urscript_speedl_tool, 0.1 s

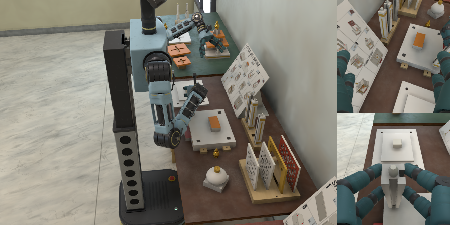R 99 1021 1491, -8 55 83, 100 0 10, 22, tips 19 -19 130, 19 19 130, -19 18 130, -19 -19 130. L 225 902 1706, 35 58 -74, -90 0 -43, 112, tips 19 66 131, 19 -66 131, -19 -66 131, -19 66 131. Base. Camera 1198, -2 62 79, 100 3 0

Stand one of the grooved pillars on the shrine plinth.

speedl(in_tool([-0.010, 0.007, 0.011, 0.00, 0.00, 0.00]), a=5) # right
rq_move(240) # right
set_thumb([0.000, 0.000, 0.000]) # right
set_index([0.000, 0.000, 0.000]) # right
set_middle([0.000, 0.000, 0.000]) # right
set_ring([0.000, 0.000, 0.000]) # right
speedl(in_tool([0.000, 0.000, 0.000, 0.00, 0.00, 0.00]), a=5) # left
rq_move(0) # left
set_thumb([0.000, 0.000, 0.000]) # left
set_index([0.000, 0.000, 0.000]) # left
set_middle([0.000, 0.000, 0.000]) # left
set_ring([0.000, 0.000, 0.000]) # left
set_base([0.000, 0.000, 0.00])
